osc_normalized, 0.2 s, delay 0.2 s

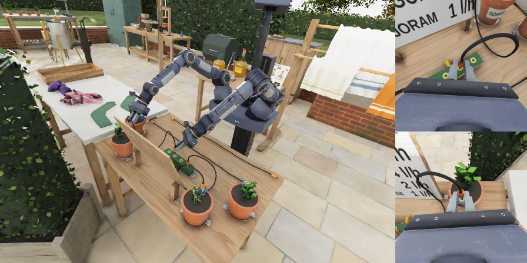R 791 -267 196, 71 7 -70, 10 -100 0, 15. L 674 -20 104, 59 -40 -70, -56 -83 0, 14. Base. Camera 1210 541 759, -64 -51 -57, -66 74 8

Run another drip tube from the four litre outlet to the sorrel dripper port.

[-0.005, 0.001, -0.067, 0.000, 0.000, 0.000, 0.87, 0.005, -0.004, -0.063, 0.000, 0.000, 0.000, 1.00, 0.000, 0.000, 0.000]
